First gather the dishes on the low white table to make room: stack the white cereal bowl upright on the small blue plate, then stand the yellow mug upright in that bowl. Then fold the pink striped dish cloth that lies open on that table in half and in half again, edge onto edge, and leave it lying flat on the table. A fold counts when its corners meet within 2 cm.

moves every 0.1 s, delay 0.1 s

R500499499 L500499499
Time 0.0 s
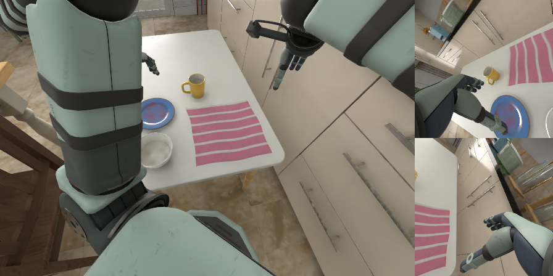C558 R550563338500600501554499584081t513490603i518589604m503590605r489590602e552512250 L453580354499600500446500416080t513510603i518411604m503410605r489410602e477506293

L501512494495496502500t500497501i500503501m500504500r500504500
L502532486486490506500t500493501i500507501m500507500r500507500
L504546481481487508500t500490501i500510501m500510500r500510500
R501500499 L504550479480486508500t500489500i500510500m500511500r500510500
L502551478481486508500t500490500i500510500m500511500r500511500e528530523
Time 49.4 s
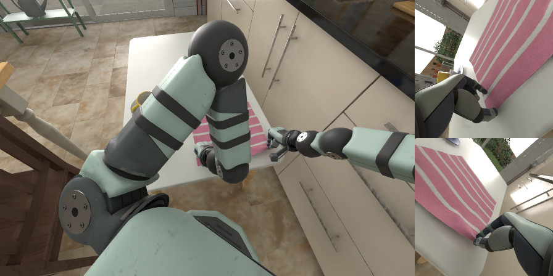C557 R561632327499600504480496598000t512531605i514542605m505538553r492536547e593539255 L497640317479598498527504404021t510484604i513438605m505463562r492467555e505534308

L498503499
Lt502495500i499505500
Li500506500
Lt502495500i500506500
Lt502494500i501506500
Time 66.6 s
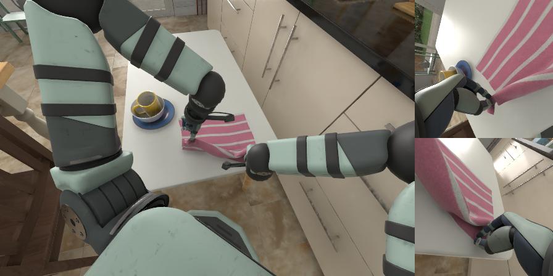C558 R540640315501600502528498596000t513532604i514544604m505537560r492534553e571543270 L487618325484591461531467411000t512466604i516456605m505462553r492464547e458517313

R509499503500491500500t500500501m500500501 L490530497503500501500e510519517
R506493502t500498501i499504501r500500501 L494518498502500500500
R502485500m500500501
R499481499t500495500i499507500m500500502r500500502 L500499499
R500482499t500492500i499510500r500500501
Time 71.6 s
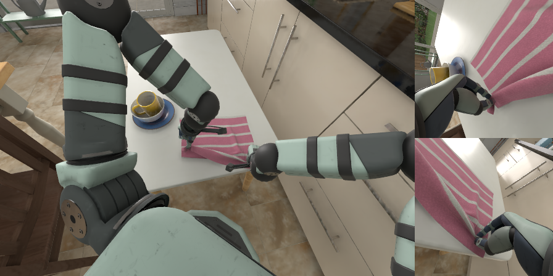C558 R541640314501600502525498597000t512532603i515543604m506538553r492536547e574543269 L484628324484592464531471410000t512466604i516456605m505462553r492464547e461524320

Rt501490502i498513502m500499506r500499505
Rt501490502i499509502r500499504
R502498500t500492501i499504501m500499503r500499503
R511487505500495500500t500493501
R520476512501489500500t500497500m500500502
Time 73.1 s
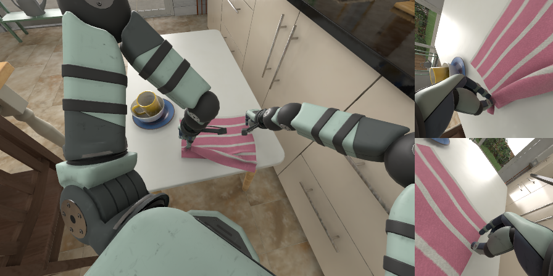C558 R543634351499600505484495599011t513523605i513555606m506536563r492534556e576551271 L484628324484592464531471410000t512466604i516456605m505462553r492464547e461524319

R495513515501500500500 L508501495
R497504522501499500500 L515502491
R498503525 L517503490
R498503526501498500500 L518504490
R498503526t500502499 L518504490
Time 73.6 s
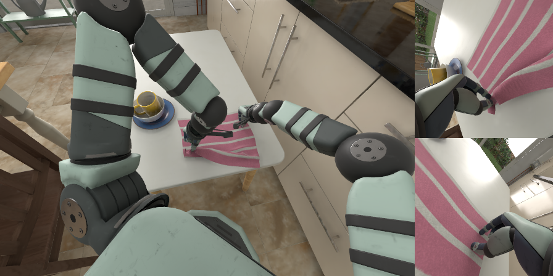C557 R539639362499600505483495598012t512521605i513555606m506536563r492534556e567561277 L489629321484592464531471410000t512466604i516456605m505462553r492464547e468524319

R499500523t500503499 L516503491
R503487510500499500500 L510501494
R509473494t500501500i500502500
R520474479t500498500i500503500
R527485468i500501500
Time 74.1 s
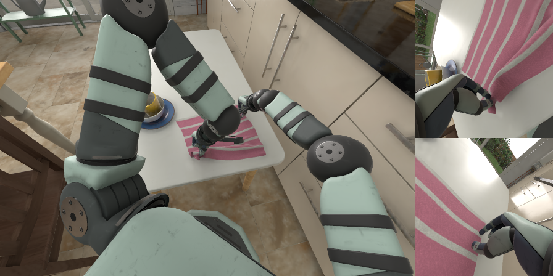C558 R541634370499600505480495598010t513524604i513556606m506536563r492534556e560563278 L496630317484592464532470410000t512466604i516456605m505462553r492464547e475525318

R531494463499500500500t500495500i500504499
R530498462t500498500i500501499e542483478
R527500459498500500500t500496500i500504500
R522500457t500498500i500502500
R513500454t500497500i500503500
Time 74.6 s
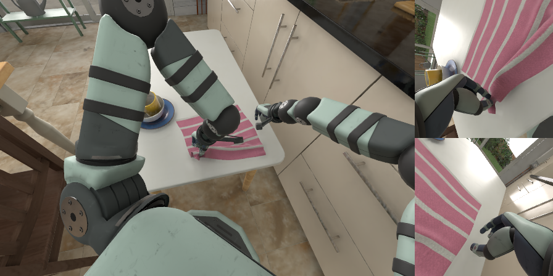C558 R557630348499600504481496598017t512519604i513560605m506537563r492534556e587547264 L495630318484592464531470410000t512466604i516456605m505462553r492464547e475524318

R503501452499500500500i500502500
R497502451498500500500
R495502455e516492481
R496501472
hold
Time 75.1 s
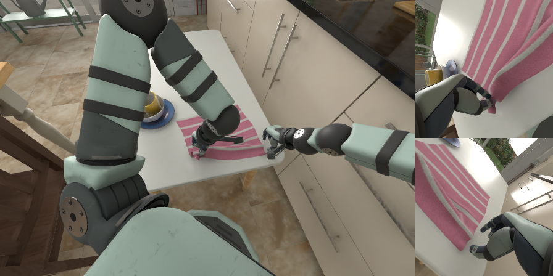C558 R558631325499600503481497598020t512517604i513562605m506537563r492534556e596542254 L495630318484592464531471410000t512466604i516456605m505462553r492464547e475524318

hold
hold
hold
R500499499
R496502501500499500500
R489508505500497500500
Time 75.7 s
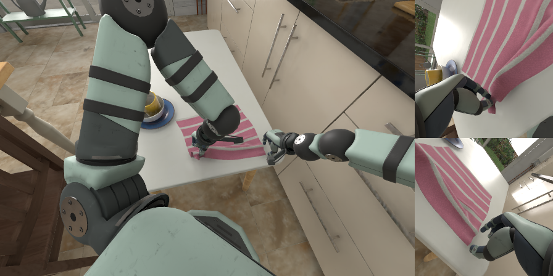C558 R557631323499600502481498598020t512517604i513562605m506537563r492534556e597541253 L495630318484592464531471410000t512466604i516456605m505462553r492464547e475524318

R487513507501497500500
R492514504501498500500
R497514501
R499514500
R499510499
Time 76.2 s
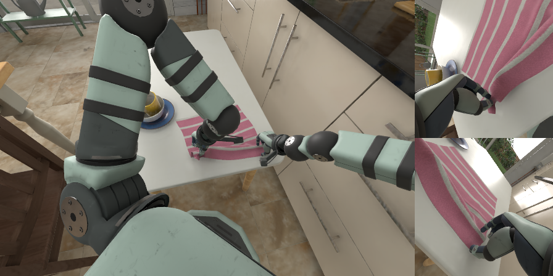C558 R553637325499600503477497597020t512517604i513562605m506537563r492534556e595546257 L495630318484592464531471410000t512466604i516456605m505462553r492464547e475524318

R500504499
hold
hold
R500503499t501503500i500497500
Rt501506500i500494500
R500503499500500500500t501510500i500491500
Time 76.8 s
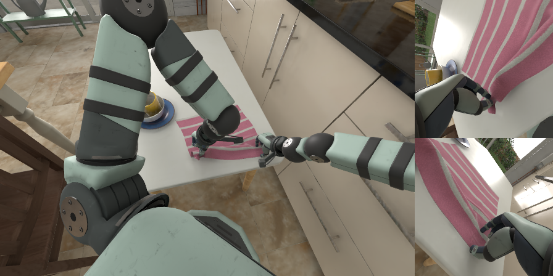C557 R553639326499600503477497597019t512516604i513560605m506537563r492534556e594547259 L496630318484592464531471410000t512466604i516456605m505462553r492464547e475525318

Rt501511500i501490500
Rt501511500i500495500
Rt500506500i500495500
Rt501505500
Rt500506500
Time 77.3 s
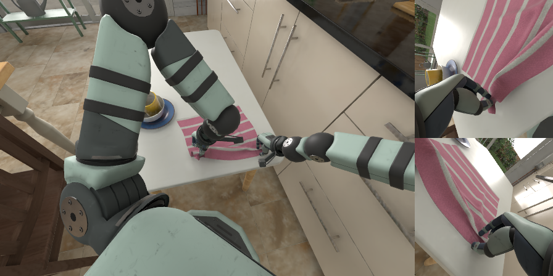C557 R553639326499600502477498597008t512523605i513550606m506537563r492534556e594547259 L496630318484592464531471410000t512466604i516456605m505462553r492464547e475525318

Rt501505499i501496499
Rt501514496i502488496m500500498r500500498
Rt503521492i504481492m500500497
Rr500500497
Rt501513495i502489495m500500497
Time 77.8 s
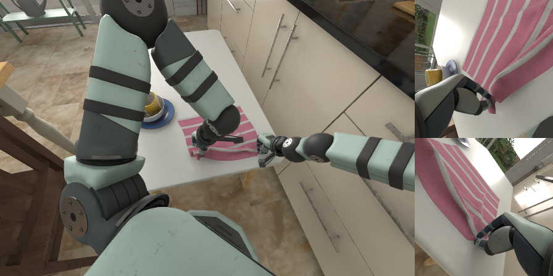C558 R553640326499600502477497597000t513532603i514542603m506537560r492534554e594548259 L496630318484592464531471410000t512466604i516456605m505462553r492464547e475525318

Rt501511496i502490496r500500498
Rt501510497i502491497m500500497r500500498
Rt501508498i501494498r500500498
R500501499t500504499i500498499m500500497r500500498
Rt500502500i499500500r500500498
Rt500501500i499500500m500501498r500501498
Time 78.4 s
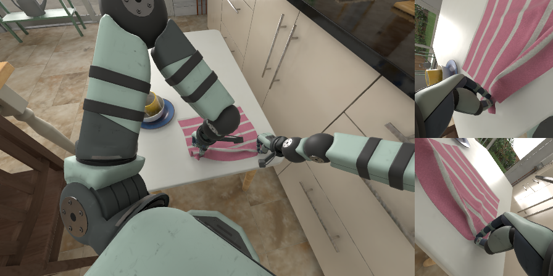C558 R553640326499600503477497597000t513533603i515541603m506537556r492534550e594548259 L496630318484592464531471410000t512466604i516456605m505462553r492464547e475524318

R501500499t501499500i500501501m500501500r500501500
Ri500501501m500500502r500500501
Rt501499501i500502501m500499503r500500502
R500500499m500499503r500499503
Rm500500503
Rr500500502
hold
Rm500500501r500500501
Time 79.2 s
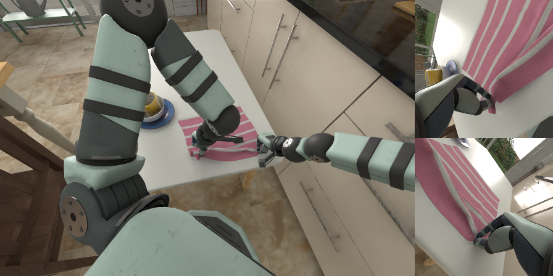C558 R553639326499600503477497597000t513532604i514543605m506537559r492534553e594547258 L496630318484592464531471410000t512466604i516456605m505462553r492464547e475524318

R500500499t500503499i500497499
Rt501509497i501492497m500500499r500500499
Rt502514495i502487495m500500497r500500498
hold
R500499499i502488495m500500497r500500498
Rt502513495r500500498
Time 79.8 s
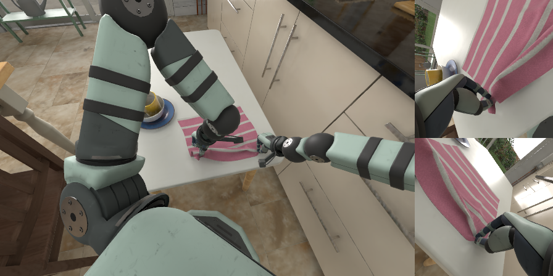C558 R553639325499600502477497597000t511534603i515540604m506537556r492534551e594547258 L495630318484592464531471410000t512466604i516456605m505462553r492464547e475524318

R500499499i502488494m500500497r500500498
Rr500500498
Rr500501498
R500498499m500501499
R500496499m500501499
R500493500r499501499
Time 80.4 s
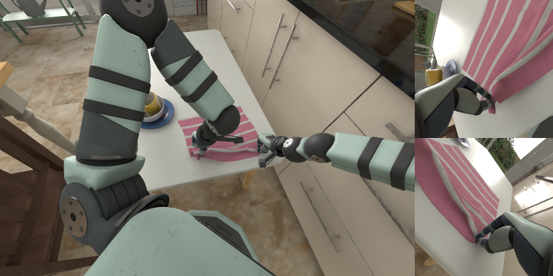C558 R553639325499600502477497597000t509535603i515540604m506537554r492535548e594547258 L495630318484592464531471410000t512466604i516456605m505462553r492464547e475524318

R500488500
R500482499
R499483499
R500491499
hold
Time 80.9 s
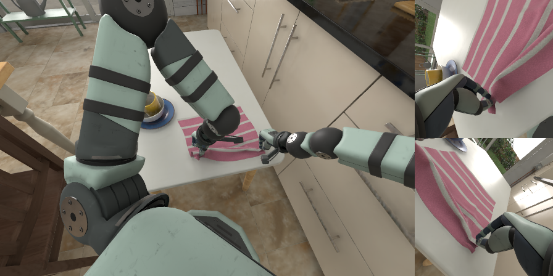C558 R553632325499600503477497597000t509535603i515540604m506538553r491536547e594542256 L495630318484592464531471410000t512466604i516456605m505462553r492464547e475524318

R500500499
hold
Rt505509497i502491497m500500499r500501499
Rt503501500i501500500
R499500500t503500500m500500501r501500501
Rt502503499i499498499m500499503r501499503
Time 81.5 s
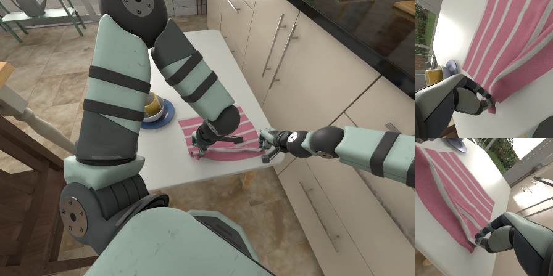C558 R553632325499600503477497597000t510534603i517540605m506538552r491537546e594542256 L495630318484592464531471410000t512466604i516456605m505462553r492464547e475524318

Ri499500500m500499504r500498504
hold
Rm500500502
R500499501i501499499
R498500512499497505500t502502499i501501500m500500502r500500501
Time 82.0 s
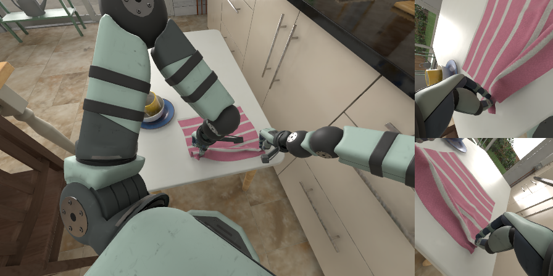C558 R553632325499600502477497597000t511533604i515541605m506537556r491535550e594542256 L495630318484592464531471410000t512466604i516456605m505462553r492464547e475524318

R496502524497494511500t501501500i500503501m500500504r500499503
R496507528497495510500t501496500i499509501m499500505r500499504
R494512525499497506500t501493500i498513501r500499504
R494514515i498510500
R497514505
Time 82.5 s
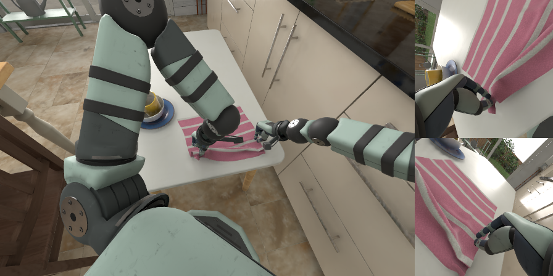C558 R550636337486599498470497595002t511528604i514549606m505537562r491534555e592552262 L495630318484592464531471410000t512466604i516456605m505462553r492464547e475524318

R501509491500502499500t501499501
R503503478500504499500
R504500471501504499500t501499500i500499499
R504500470501504498500t501504499i501494499m500500499r500500499
R504500471500505498500t501508497i501490497m500500497r500500498
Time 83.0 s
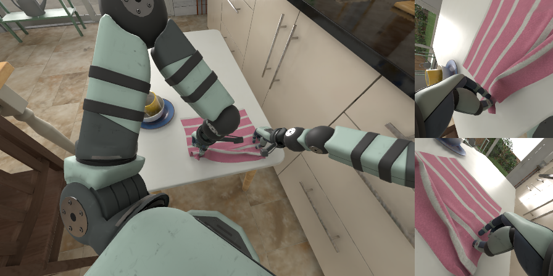C558 R551639331487599500474497597005t512527604i514552605m505537562r491533555e595551259 L495630318484592464531471410000t512466604i516456605m505462553r492464547e475524318

R504498472500505499500t501510497i501489496m500500498
R504487478504506498500t500504499i500496498e510491485
R504476485508509497500t500496501i499505501m500500501r500500501e507486485
R504479484511510496500t499489502i498513502m500500502
R505488480512510496500t500492502i499509502r500500502
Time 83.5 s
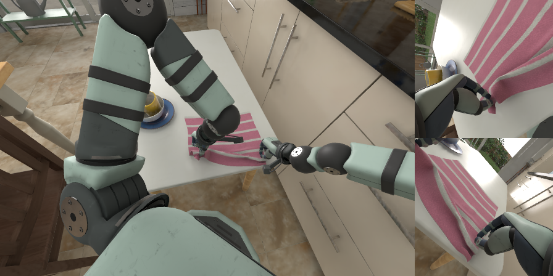C558 R553634318491599507486492599000t513533602i514545603m505537560r491533554e600545251 L495630318484592464531471410000t512466604i516456605m505462553r492464547e475524318

R506494477513509497500t500492502i499508502
R506496477513508497500t500492501i500508501
R504498484508506498500t500490500i500510500
Rt500489500i500511500
Rt500490500i500510500
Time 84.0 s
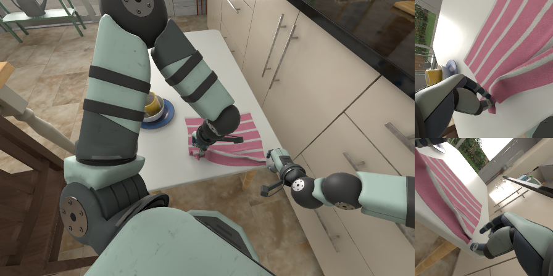C557 R556630308500596529501471596017t513519605i513560605m505537562r491533556e604544246 L495630318484592464531471410000t512466604i516456605m505462553r492464547e475524318

hold
hold
R495502506494499499500t500504500i500498500
R491505513487498499500t500507500i500494500
R489506516484498500500t500506500i500491500
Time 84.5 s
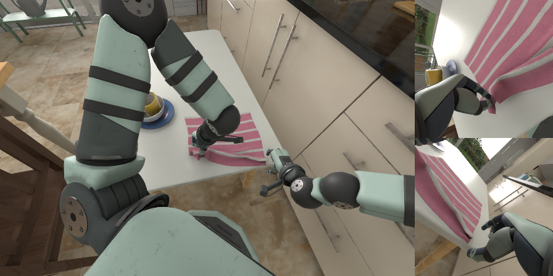C557 R556631309500597526500474597030t513510605i513569605m505537562r491533556e601543249 L495630318483592464531471410000t512466604i516456605m505462553r492464547e474524318

R490507514485498500500t500505500i500495500
R494509509490499500500t500504500i500495500
R497512504495500500500t500504500i500495500
R498513501498500500500t500502499i500497499
R499511500t500505499i500495499r500500499
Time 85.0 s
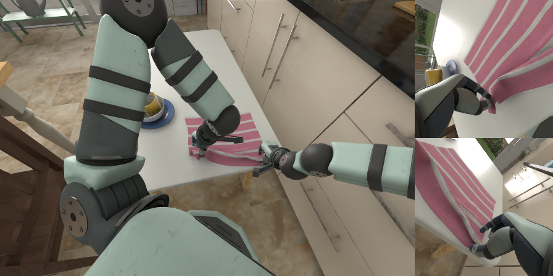C558 R552636315500600504498496600017t513518605i513560606m505537562r491533556e593541257 L496630318484592464531471410000t512466604i516456605m505462553r492464547e475524318

R500507501t500503499i500498499
R500502502t500499500i500502500
R500500502t500495501i499506501r500500501
R500500503i499504501
R500501503t500493500i500506500
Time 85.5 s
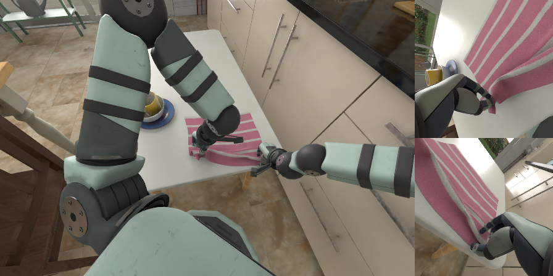C558 R552639316500600503498497600017t513519604i513561605m505537562r491533555e592544259 L496630318484592464531471410000t512466604i516456605m505462553r492464547e475524318

R500501503t500496500i500501500
R500501502t500494500i500503500
R499501502
R499501502t500493500i500505500
R500501502t500496500i500502500
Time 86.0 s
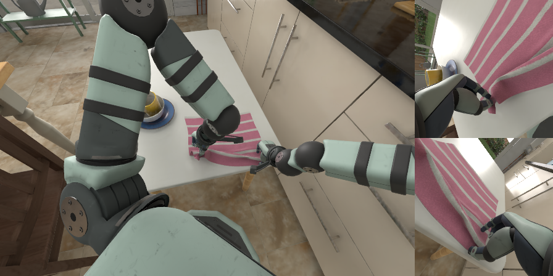C558 R552639318500600503498497600026t513512604i513564605m505537562r491533556e591544259 L496630318484592464531471410000t512466604i516456605m505462553r492464547e475524318

R500501503t500494500i500504500
R500501502t500492500i500506500
R500501501t500493500
R500499499t500496500i500501500
R500495499t500501500i500498500e503500498
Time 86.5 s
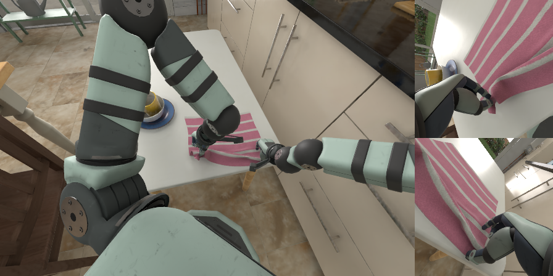C558 R552639320500600503498497600037t513504604i513572605m505537562r491533556e591544260 L496630318484592464531471410000t512466604i516456605m505462553r492464547e475524318

R500489498501500500500t500512500i500490500m500500499r500500498
R500485492506501500500t501521498i501482498m500500497
R500483486512502500500t501521497i501482497r500500497
R501487479515502500500t500496500i500503500m500500502r500500501
R501492476515502500500t499492501
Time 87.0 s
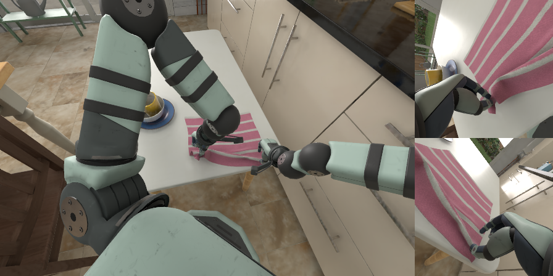C558 R552634317500599512499488599012t513521603i514555604m505537560r491534554e593541256 L496630318484592464531471410000t512466604i516456605m505462553r492464547e475525318

R500496484509501500500t499494501i499507501m500500502
R500498494t500499500i499503500
hold
R499500500500500500500
hold
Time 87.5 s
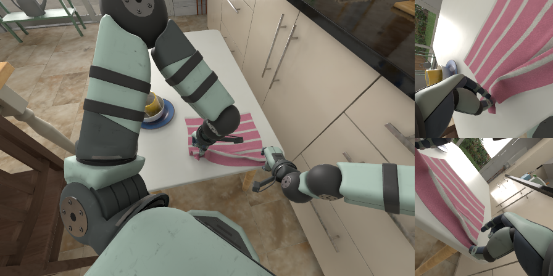C558 R552631310500597525501475597023t512515604i512564605m505537562r491534555e597542253 L496630318484592464531471410000t512466604i516456605m505462553r492464547e475525318

L500497499
L501485500498500499500
L502472501496500499500
L502467502496500499500
L502468501496500499500
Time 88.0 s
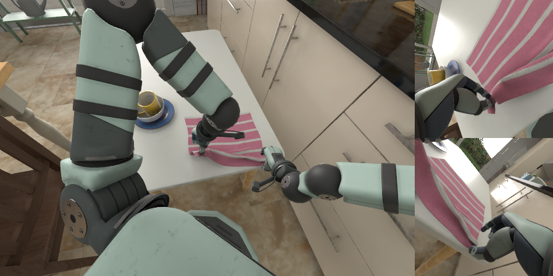C558 R552632311500597526501474597023t513515604i512564605m505537562r491534555e597542253 L496624318484591462531468411000t512466604i516456605m505462553r492464547e470521316

R500499499 L501480500
L500493500
L500499500500500500500
hold
hold
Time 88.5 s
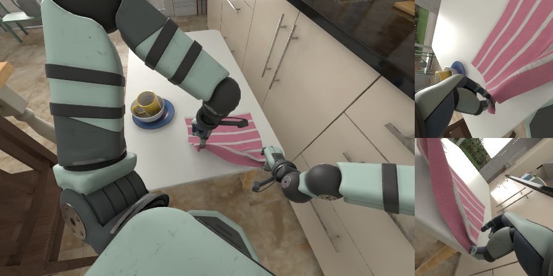C558 R552632311500597525501475597023t513515604i512564605m505537562r491534555e597542253 L497615318485590458531464412000t512466604i516456605m505462553r492464547e464516312

R499505491504500500500i500499500
R498510483508500500500t500505500i500496500
R498511483508500500500t500501500i500499500
R498511486507499501500t500504500i500496500e525536486
R499511491505500500500t500499500i500500501e521538488
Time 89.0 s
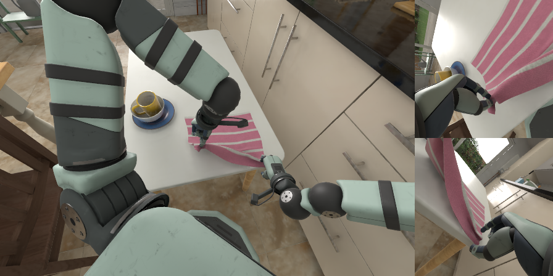C558 R551636305500594535500465594020t513517604i512563605m505537562r491534555e602549252 L497615318485590458531464412000t512466604i516456605m505462553r492464547e464516312

R502511497e509525497
R500509502i500501500e501513503
R499505506
R499501507
R499500507
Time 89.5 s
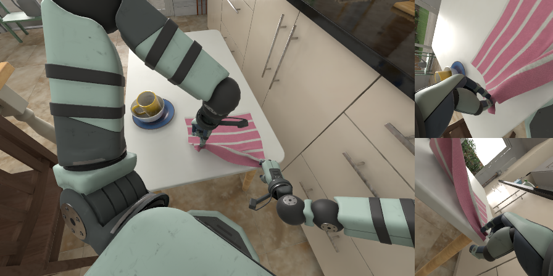C558 R551641306501593537501463593021t512516604i513563605m505537562r491534555e607561250 L497615318485590458531464412000t512466604i516456605m505462553r492464547e464516312

R499500506
R500502503
R500503500
R500504499
hold
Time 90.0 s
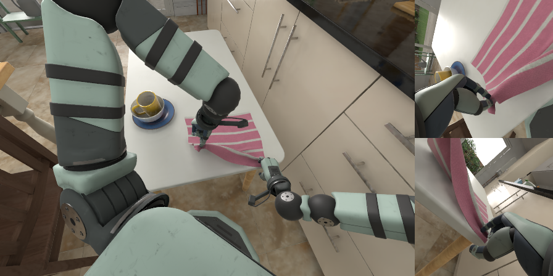C558 R551642307501593537501463593021t512516604i513563605m505537562r491534555e606562251 L497615318485590458531464412000t512466604i516456605m505462553r492464547e464516312

hold
R500500498
R500500494
R500500491
R499500491i500499500
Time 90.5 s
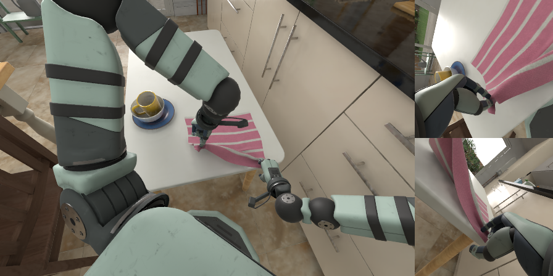C558 R551642305501593537501463593021t512516604i513563605m505537562r491534555e606562251 L497615318485590458531464412000t512466604i516456605m505462553r492464547e464516312

R499500493
hold
hold
Ri500498500
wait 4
R500500500t500502501i500495500
R500499501t500504501i500494500
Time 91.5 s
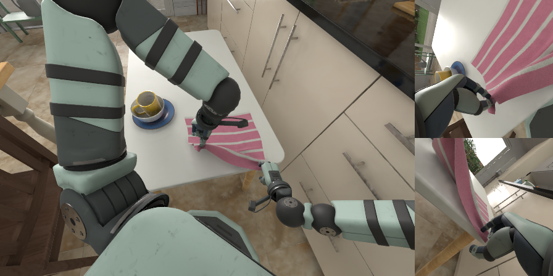C558 R551642304501593537501463593021t512516604i513563606m505537562r491534555e606563251 L497615318485590458531464412000t512466604i516456605m505462553r492464547e464516312

R500499502t500504500i500494500
R500499502t500505500i500493500
R500499502t500505500i500493500
R500499502t500505500i501493500
R500499502t500505500i501492500
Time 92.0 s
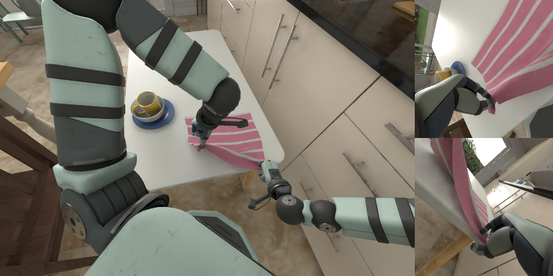C558 R551641305501593538501462593012t513522605i512557606m505537562r491534555e606562251 L497615318485590458531464412000t512466604i516456605m505462553r492464547e464516312

R500499502t500505500i501491499
R500499502t500505500i501491499
R500498502t500505500i501491499
R500498502t500505500i501492499
R500497502t500507499i501491498
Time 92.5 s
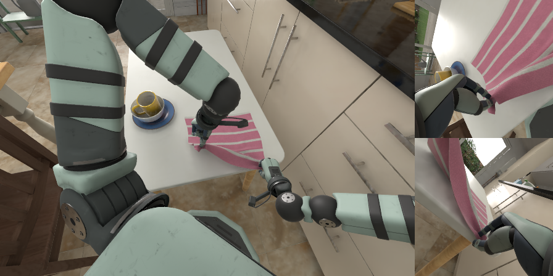C558 R551641307501593537501462593002t513528605i513549607m505537562r491534555e606561250 L497615318485590458531464412000t512466604i516456605m505462553r492464547e464516312

R500497501t500507499i501497499
R500497500t500506500
R499497500t500505498i501494498
Rt501512496i502487495m500500499r500500498
R500499499t502518493i503481492m500500497
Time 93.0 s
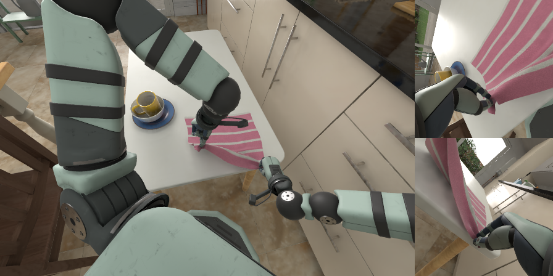C558 R551639308501593537501463593000t513531606i514544606m505537562r491534555e606559250 L497615318485590458531464412000t512466604i516456605m505462553r492464547e464516312

R500498499t502520492r500500497
R500495500t502521492i503482492m500500497
R499491502m500500497r500500498
R497484506497498500500r500500498
R498479509495496500500m500500497r500500498e496478497
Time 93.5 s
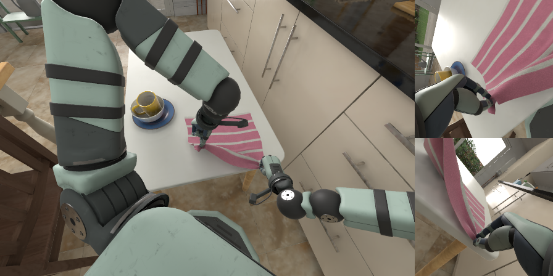C558 R551637308501593538501462593000t512530606i514541605m505537558r491534552e606558250 L497615318485590458531464412000t512466604i516456605m505462553r492464547e464516312

R500485506496498500500r500501498e497486498
R501495501m500500498r500501498
Rm500500498r500501498
Rt505521492r500501498
Rm500501498
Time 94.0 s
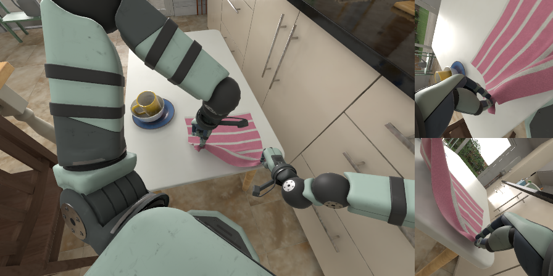C558 R551631311499595533498467594000t509532605i515538604m505537554r491535549e605551249 L497615318485590458531464412000t512466604i516456605m505462553r492464547e464516312

Rr500501499
hold
R499499500t505519493
R499493504497499500500t504518494i502488494
R500484511493498499500t504516495i502489495
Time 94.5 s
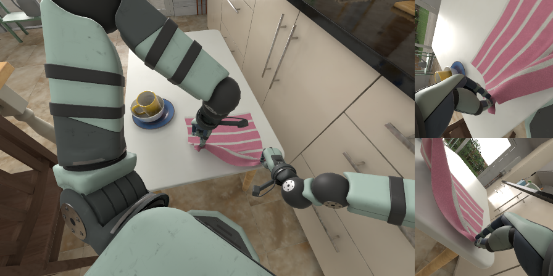C558 R551631311499595532498468595000t509532605i515538604m505538552r491536547e605551249 L497615318485590458531464412000t512466604i516456605m505462553r492464547e464516312

R501479515490498499500i502489495
R502478516489498499500t504514495i501490495
R503480516490498499500
R503481518491498499500t504513496i501490496
R503482519491498499500i499494497
